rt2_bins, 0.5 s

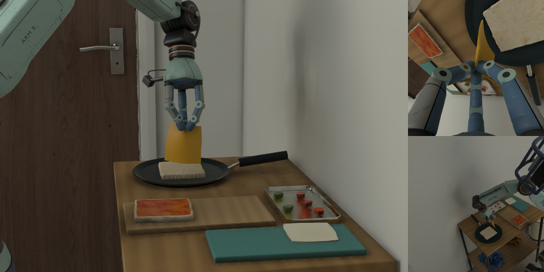R 416 247 134, -4 -41 -91, 90 37 -21, 2, tips 0 -9 148, 7 4 149, -8 5 148. Base. Camera 143 -1168 457, 21 95 -24, 98 -22 0

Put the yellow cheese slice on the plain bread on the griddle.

0 129 160 95 123 129 128 255 128 128 128 128 128 128 128 128 128 128 128 128
